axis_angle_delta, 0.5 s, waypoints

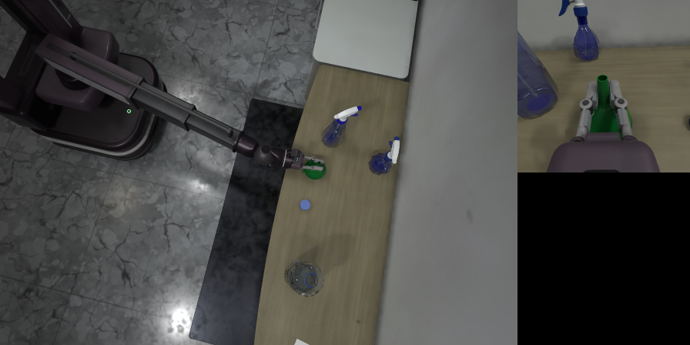R 1060 -190 58, 100 5 -6, 5 -100 0, 13. Camera 925 -548 1177, -6 25 -97, 97 23 0

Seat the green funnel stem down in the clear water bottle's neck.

position: 0.0 0.0 1.2; rotation: 0.16 0.98 -0.07 0.1; gripper: 0.0
